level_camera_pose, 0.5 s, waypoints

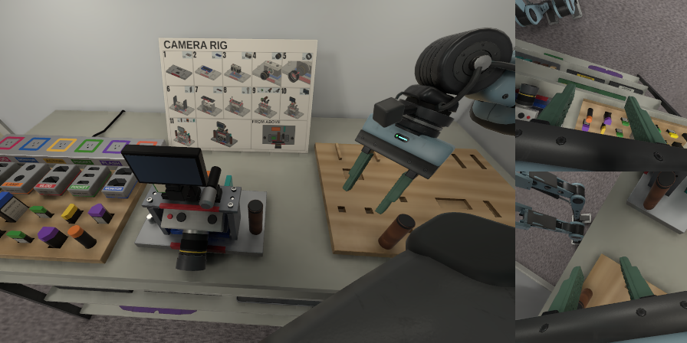R 182 293 225, -31 91 -28, -64 2 77, 51. L -350 199 12, 0 100 0, -100 0 -3, 70. Base. Head -27 47. Camera 468, 0 73 69, 100 0 0
R546573306469591472436502577051 L413550253500600500400500497070 B500500500 E500500

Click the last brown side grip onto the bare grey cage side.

R569581304472587459418501557051 L412550253
